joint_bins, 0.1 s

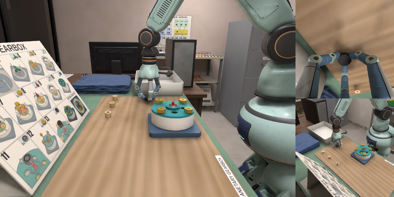R joints 9 27 112 2 32 -59, 432 -73 26, 0 0 -100, 66 75 0, 28, tips 0 -22 145, 18 11 145, -20 11 145. Torso joints 270. Base. Camera 286 726 288, 18 -93 -31, -98 -19 1

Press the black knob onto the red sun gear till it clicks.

128 128 128 128 128 128 23 128 128 128 128 128 128 128 128 128 128 128 128 128
